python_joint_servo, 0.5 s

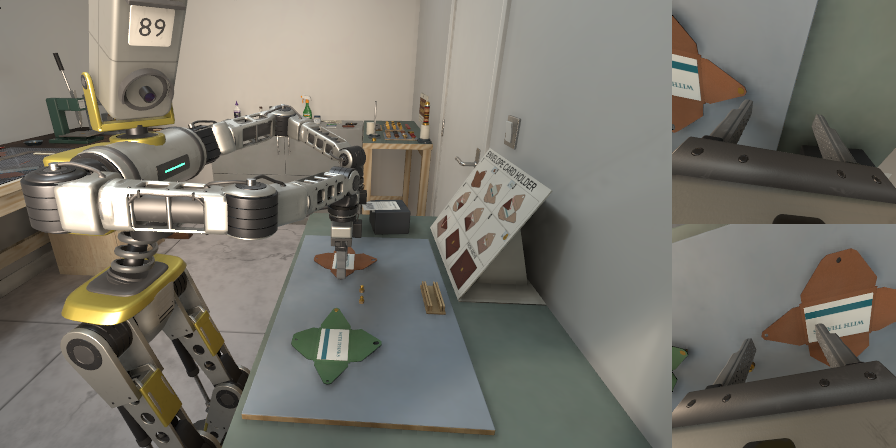R joints 86 -8 -93 64 -93 86 -114, 451 103 45, 0 0 -100, -10 99 0, 80. L joints 106 63 -119 100 -85 75 -139, 438 336 45, 0 0 -100, -10 99 0, 80. Torso joints 420. Base. Camera 581 -729 494, -16 91 -38, 98 17 0
right.servo_j([1.504, -0.132, -1.621, 1.117, -1.615, 1.505, -1.992])
right.gripper.move(0.080)
left.servo_j([1.858, 1.096, -2.075, 1.748, -1.482, 1.306, -2.432])
left.gripper.move(0.080)
torso.move(0.420)
base.move(0.000, 0.000, 0.000)

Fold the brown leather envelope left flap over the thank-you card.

right.servo_j([1.481, -0.135, -1.636, 1.104, -1.630, 1.482, -2.000])
left.servo_j([1.831, 1.086, -2.080, 1.739, -1.494, 1.282, -2.428])
